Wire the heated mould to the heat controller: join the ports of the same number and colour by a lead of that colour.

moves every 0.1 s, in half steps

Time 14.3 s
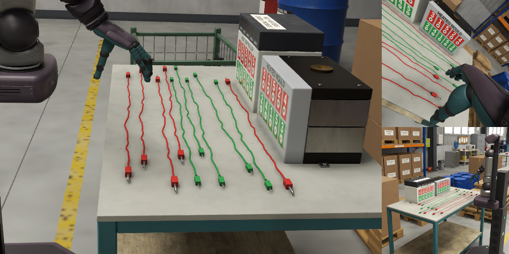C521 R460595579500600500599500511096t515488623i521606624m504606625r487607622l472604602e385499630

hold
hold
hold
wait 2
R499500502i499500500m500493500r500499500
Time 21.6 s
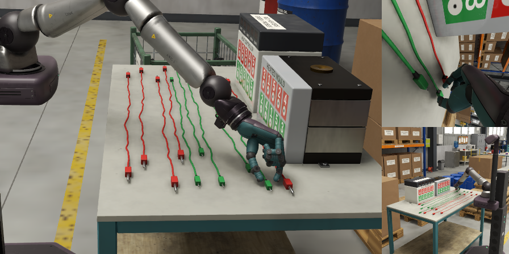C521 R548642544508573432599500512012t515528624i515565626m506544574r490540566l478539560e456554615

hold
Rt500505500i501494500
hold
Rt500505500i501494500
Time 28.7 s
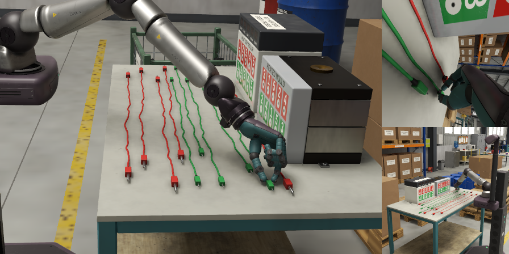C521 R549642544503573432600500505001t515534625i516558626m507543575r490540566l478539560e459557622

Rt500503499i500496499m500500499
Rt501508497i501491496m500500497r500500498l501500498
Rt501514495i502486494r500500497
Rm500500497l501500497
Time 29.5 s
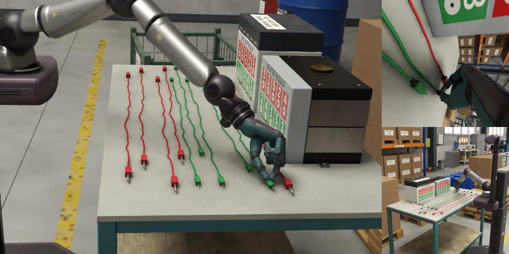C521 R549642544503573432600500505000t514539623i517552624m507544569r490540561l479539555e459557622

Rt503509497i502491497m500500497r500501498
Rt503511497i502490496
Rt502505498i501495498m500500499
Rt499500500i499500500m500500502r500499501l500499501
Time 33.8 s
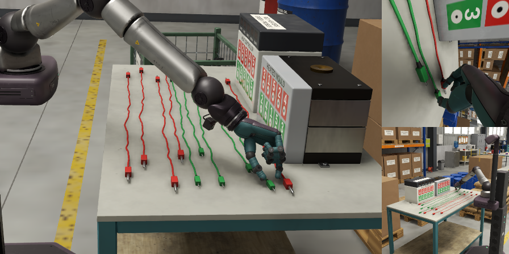C521 R549641544522573436594500533012t515528624i515566626m507543574r490540566l478539560e444553595

hold
hold
Rt500505500i500494500
hold
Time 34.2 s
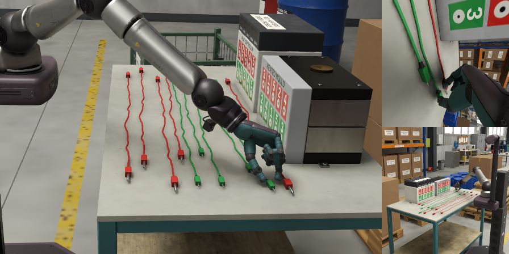C521 R549642544523573436594500533009t515530624i515564626m507543574r490540566l478539560e444553595

R499498502t500505500i500494500
Rt500504500i501494500
Rt500504500i501494500
Rt500504500i501494500
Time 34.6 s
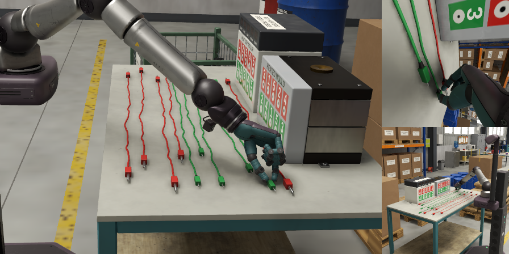C521 R549642544523573436594500533001t515534624i516557626m507543574r490540566l478539560e444553595

Ri501494499
Rt501505498i501494497r500500499l500500499
Rt501507498i501492497m500500497r500500497l501500497
hold
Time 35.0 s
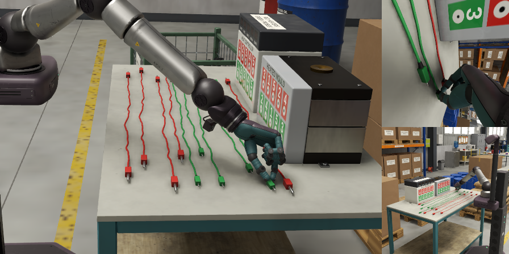C521 R549642544523573436594500533000t515538624i517553625m507543573r490540564l479539558e444553595

Rt501506498i501494498m500500497r500500497
Rt501506498i501493497m500500497r500500497l500500497
Rt501507498i501492497m500500497
Rt502509497i502491497m500500497r500500497
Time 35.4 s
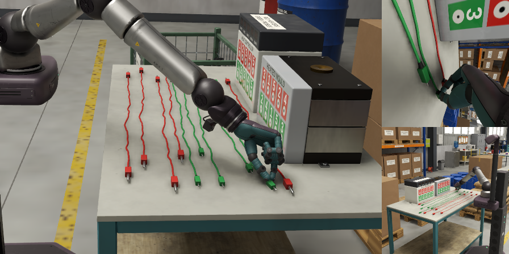C521 R549642544523573436594500533000t514538623i517552625m507543569r490540561l479539555e444553595

Rt502510497i502490497m500500497r500501498l500501498
R497500500t502511497i502489496m500501498
Rt503512496i502488495m500501498r500501499
Rt502512496i502488495r500501498l500501499
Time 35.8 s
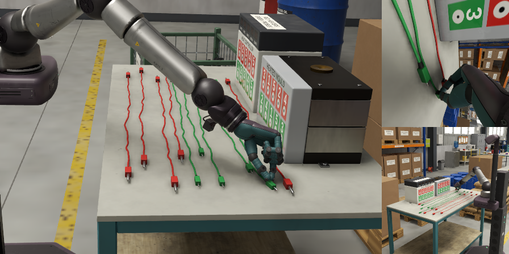C521 R549642544523573436594500533000t515539624i518550625m507544566r490541559l478540554e444553595

Rt502510496i501490496r500501499
Rt501501499i499501499m500499503r500500502l501500502
Rt500490501i498514501m500500506r500497504l501498503
Rt501487501i498518501m500500506r500499506l500499503
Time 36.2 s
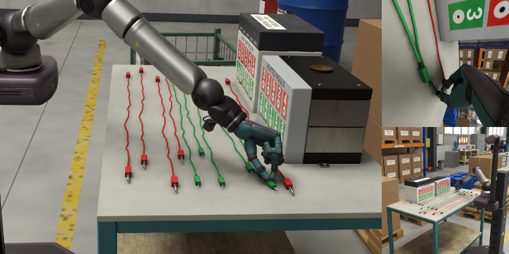C521 R549642544523573436594500533000t514536623i517556625m507544570r490540561l479540555e444553595

Rt501487501i498517501m500500502
Rt502490500i499508500m500500502r500501504l500500502
Rt502493500m500500502r500500502
Rt500498500
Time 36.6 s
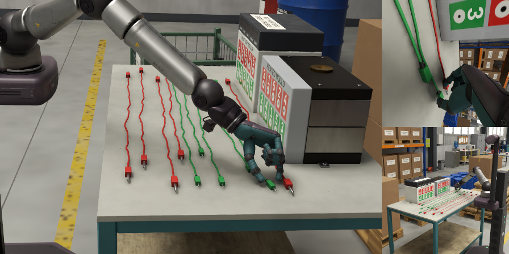C521 R549642544523573436594500533018t515523624i515568625m507544573r490540566l478539558e444553595

Rt500501500l500500502
Rm500500501
Rt500502500
Rl501500501
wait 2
R499490502502508501500t500501500i500498500
R500482500503518505500t500508498i501492498m500500499r500500498l500500498
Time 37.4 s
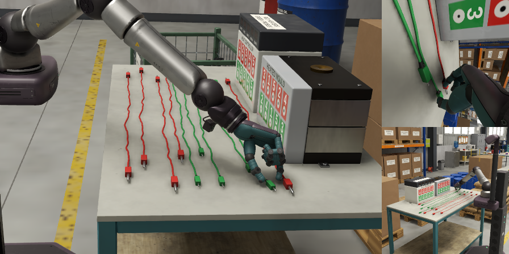C521 R549642544522573436595500532015t515526624i515568625m507544574r490540566l479539560e444553595

R503468503504528511500t500503499i500497499m499500500r500500499l500500499
R504460501504536514500t500510498i501491498m500500498r500500498l500500498
R506454502500542506500t500499501i500501501m500500501r500500501l500500501
R505454504495542496500t500505499i500495499m500500498r500500499l500500499
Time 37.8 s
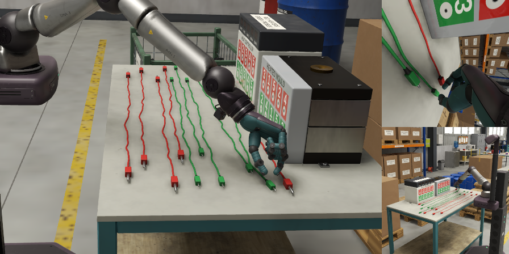C521 R549637544506576435599505515004t515533623i516561624m507544573r490540564l479539558e453552612

R502468504492536491500t500494502i499506502m500500502r500500502l500500502
R502480501492528491500i499505501r500500501l500500501
R500492500495518493500m500500502
R500494500
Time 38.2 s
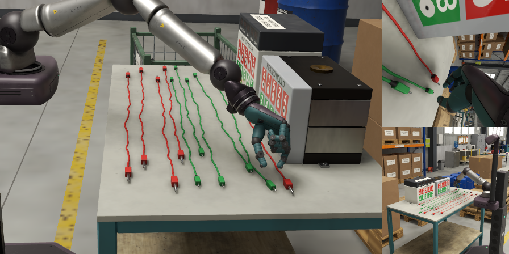C521 R550633544498574432600501497012t515528624i515566625m507544574r490540566l479539559e459555626

hold
R497498500498500499500
hold
hold
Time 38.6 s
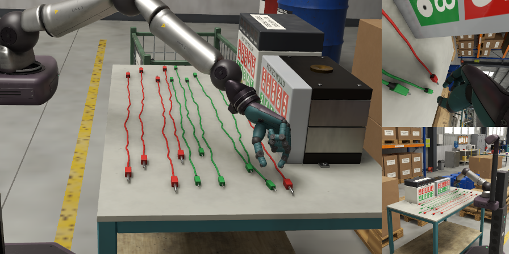C521 R550633544497573432600500496013t515527625i515566625m507544575r490540566l479539559e460556627

hold
R497510500500492500500
R497522503500486500500
R496532502500484500500
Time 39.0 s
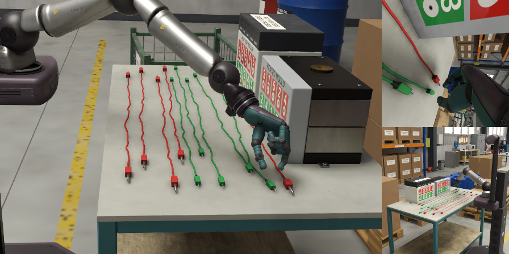C521 R550635544500573432600500501013t515527625i515566625m507544575r490540566l479539559e459555625

R499536502500486500500
R499536502
R499534502
R499522502
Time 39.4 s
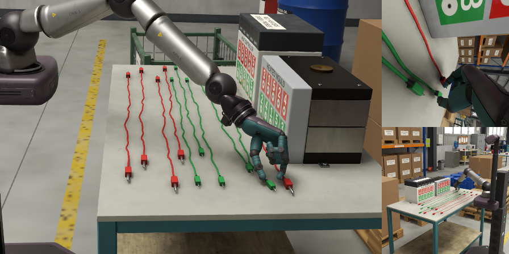C521 R550641544504573432600500505013t515527625i515566625m507544575r490540566l479539559e458556621

hold
hold
hold
Rt500506500i500496500
hold
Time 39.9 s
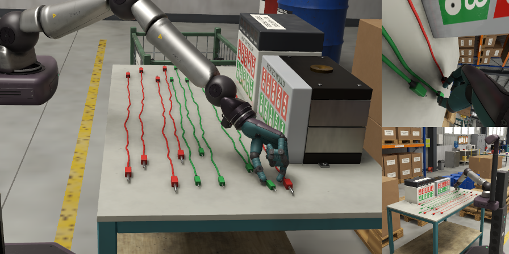C521 R550642544504573432600500505010t515530625i515565625m507544575r490540566l479539559e459557621

Rt499506500i500496500
Rt499505500i500495500
Rt500505500
Rt500505500i500495500
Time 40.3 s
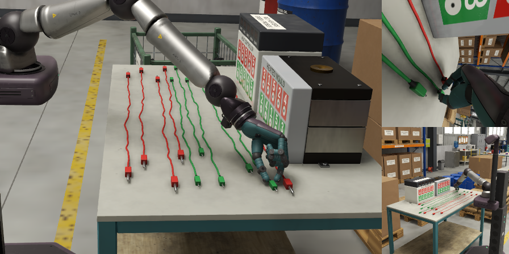C521 R550642544504573432600500505001t515536625i516560626m506544575r490540566l479539559e459557621

Rt500506500i500495500
Rt500502499i500498499
Rt501508497i501493497m500500499r500500499l500500499
Rm500500497r500500498l500500498
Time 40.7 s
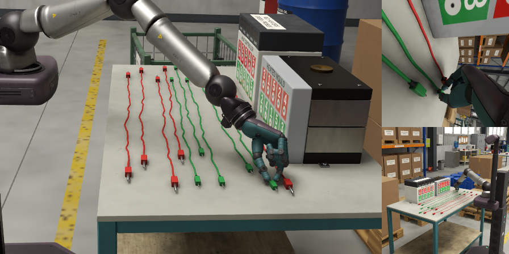C521 R550642544504573432600500505000t515538624i516558625m506544574r490540565l478539559e459557621

Rt501509497i501492498r500500497l501500497
Rm500500497
Rm500500497r500501498
Rt501505499i501494498r500501498l500501499
Rt501506498i501493497m500500497l500501498
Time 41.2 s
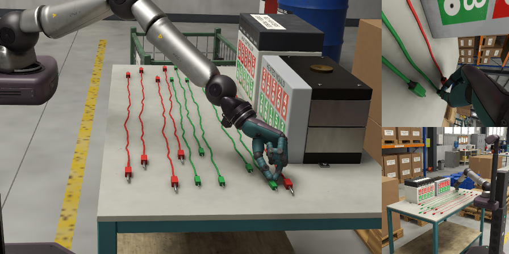C521 R550642544504573432600500505000t515543623i516555625m507544570r490541562l479539556e459557621

Rt501507498i501492497r500501498
Rt502508497i502491497m500500498r500501498
Rt501506498i501493498
Rt501496500i500501499m500500502r500500502l500500502
Rt501486501i499511500m500501504r500499505l500499504
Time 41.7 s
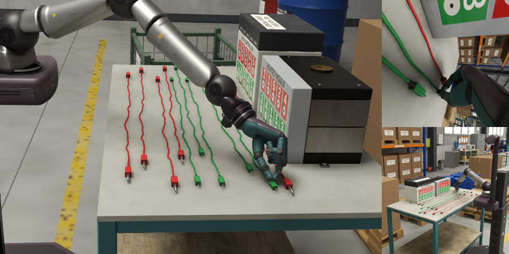C521 R550642544504573432600500505000t515543623i516555625m507544568r490542560l479540555e459557621

Rt501483502i499514501l500499504
Rt501483501i499514501m500500502r500499503l500499503
Rt501488501i499506501m500500502r500500502
Rt500495500
